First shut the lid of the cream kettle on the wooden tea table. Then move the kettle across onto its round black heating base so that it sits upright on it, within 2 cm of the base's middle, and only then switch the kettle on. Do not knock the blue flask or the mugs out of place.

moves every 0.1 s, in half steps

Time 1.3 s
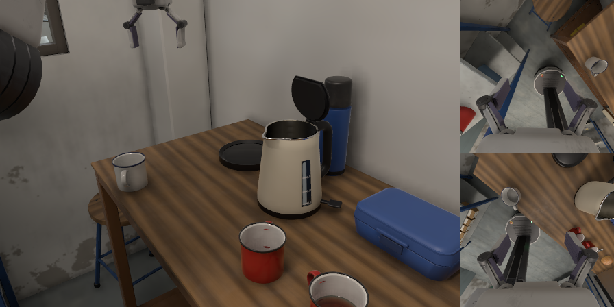C526 R459539465500600500598500480096e445444398 L343540518500600500598500480096e328464443

R500498498 L499498496
R517500496504498501500
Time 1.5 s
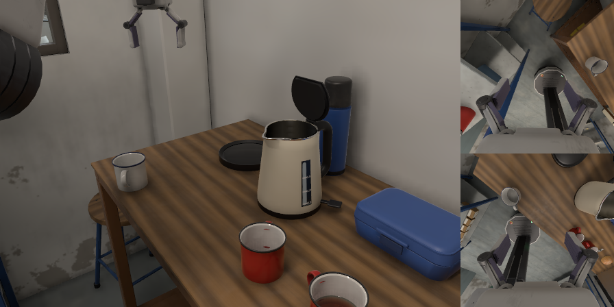C526 R459539465500600500598500480096e445444398 L343540518500600500598500480096e328464443

R543504494510494500495
R575506490516488500500 L500498498
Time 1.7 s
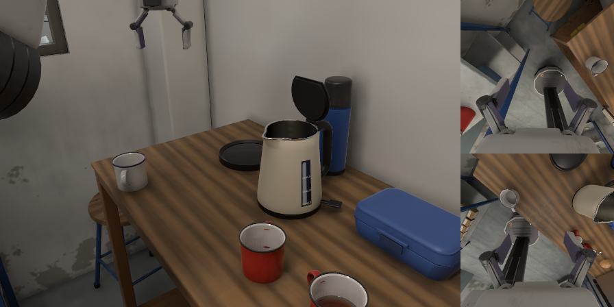C526 R464540465500600504598501483091e449443397 L343540518500600500598500480096e327464443

R602508488520484501483
R617508486524482502500 L503498497
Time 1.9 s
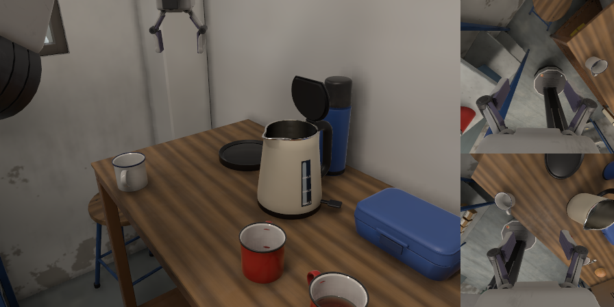C526 R474541464498599511599503489076e459443393 L343540518500600500598500480096e327464443

R621508486527482500481
R619506486527482500500
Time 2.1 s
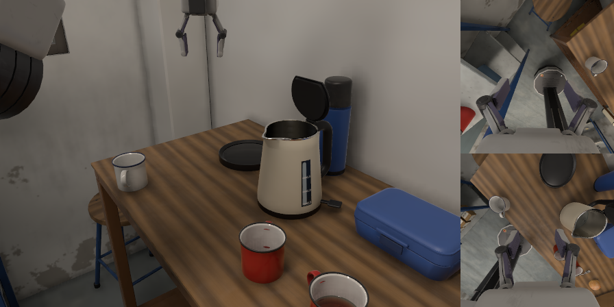C526 R486542462496598520600505495062e473445387 L343540518500600500598500480096e327464443

R619504486525484498479
R619502486525484498500
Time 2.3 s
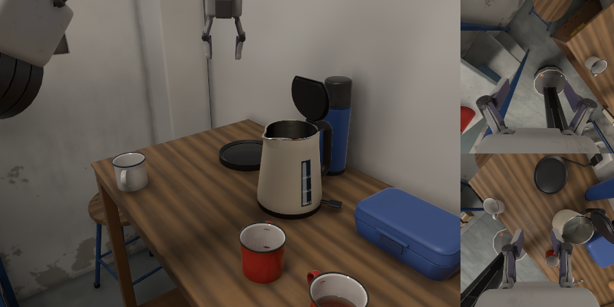C526 R497542461494596528600506501045e485450380 L343540518500600500598500480096e327464443

R619502486527482498477
R619502484527482500500
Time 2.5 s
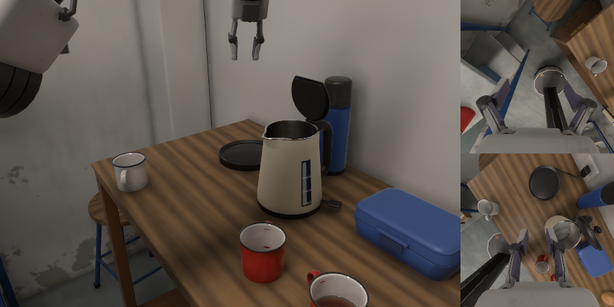C526 R509543460492593536599506508028e497456372 L343540518500600500598500480096e328464443

R619502484527484500475
R620502482527484500500
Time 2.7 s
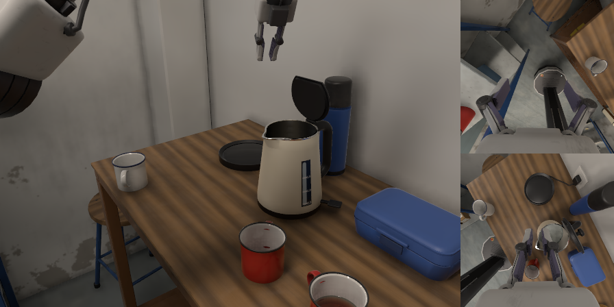C526 R521543459488589544599506514008e506463365 L343539518500600500598500480096e328464443

R618504482527484498483
R616508481527484498500
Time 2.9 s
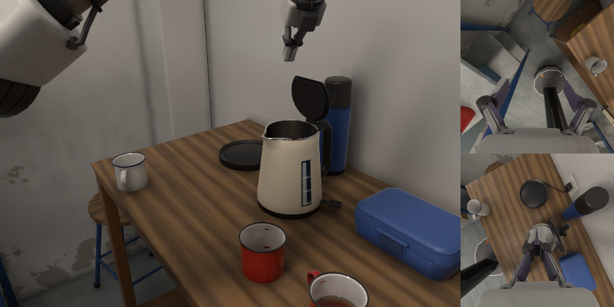C526 R532544457485585551598505520000e513470360 L343540518500600500598500480096e327464443

R614514481527486500500
R610526480525486500500
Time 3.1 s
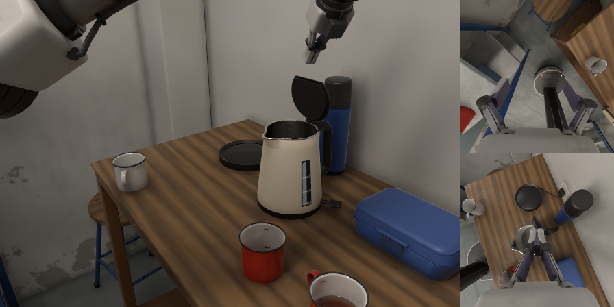C526 R543546456482580557597504526000e517478357 L343540518500600500598500480096e327464443

R604540478525486500500
R586546478523490499500
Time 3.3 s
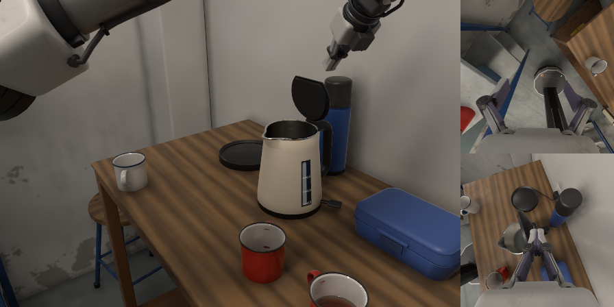C526 R554550454478575562595502531000e520484358 L343540518500600500598500480096e327464443

R563546480518494500500
R534532488513496499500
